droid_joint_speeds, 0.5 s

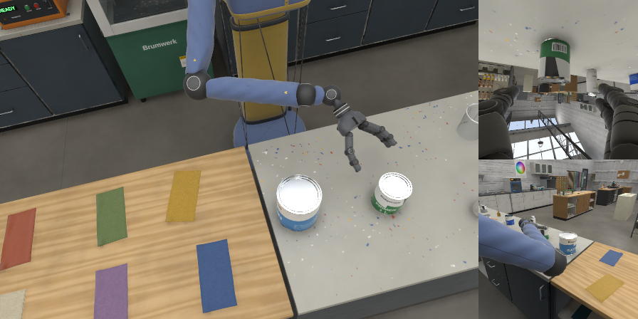R joints 49 22 -74 97 1 -53 -27, 921 154 175, 82 35 -45, -39 92 2, 145, tips 0 -85 177, 15 83 178, -15 83 178. Torso joints 928. Camera 1514 -382 1210, -56 5 -83, 22 97 -9

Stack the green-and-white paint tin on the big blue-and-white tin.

[-0.04, -0.17, -0.09, -0.43, 0.18, 0.28, -0.10, 0.05, 0.000, 0.000, 0.000, 0.000, 0.000, 0.000, 0.000, 0.000, 0.000, 0.000]
